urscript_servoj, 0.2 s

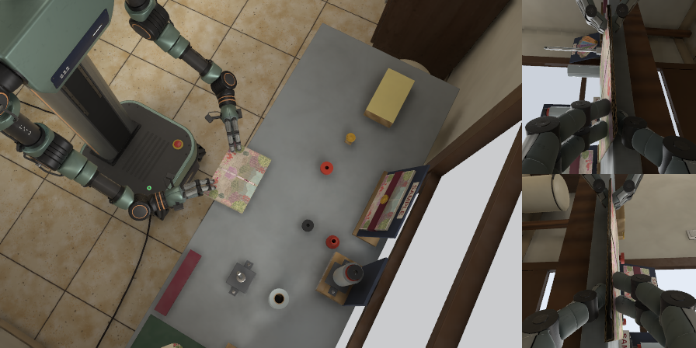R joints -2 0 58 114 -54 -130, 493 -68 763, 67 74 -7, 5 5 100, 1, tips 0 -7 145, 12 10 147, -12 12 144. L joints 0 3 56 114 -57 -129, 497 86 766, 64 -76 -6, -4 5 -100, 0, tips 0 9 145, 12 -5 146, -12 -6 146. Torso joints 754. Base. Camera 814 -322 2189, -13 25 -96, 87 49 1
servoj([-0.0298, 0.0067, 1.0041, 1.9845, -0.9379, -2.2753]) # right
rq_move(254) # right
set_thumb([0.000, -0.007, 0.145]) # right
set_index([0.012, 0.010, 0.147]) # right
set_middle([-0.012, 0.012, 0.144]) # right
servoj([0.0023, 0.0514, 0.9721, 1.9919, -0.9921, -2.2523]) # left
rq_move(255) # left
set_thumb([0.000, 0.009, 0.145]) # left
set_index([0.012, -0.005, 0.146]) # left
set_middle([-0.012, -0.006, 0.146]) # left
set_torso([0.754])
set_base([0.000, 0.000, 0.0000])

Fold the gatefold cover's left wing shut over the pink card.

servoj([-0.0336, 0.0180, 1.0082, 1.9922, -0.9359, -2.2748]) # right
rq_move(255) # right
set_thumb([0.000, 0.014, 0.133]) # right
set_index([0.012, -0.010, 0.138]) # right
set_middle([-0.012, 0.003, 0.140]) # right
servoj([-0.0042, 0.0678, 0.9794, 2.0008, -0.9912, -2.2473]) # left
set_thumb([0.000, -0.018, 0.128]) # left
set_index([0.012, 0.015, 0.135]) # left
set_middle([-0.012, 0.014, 0.135]) # left
set_base([0.000, 0.000, 0.0001])
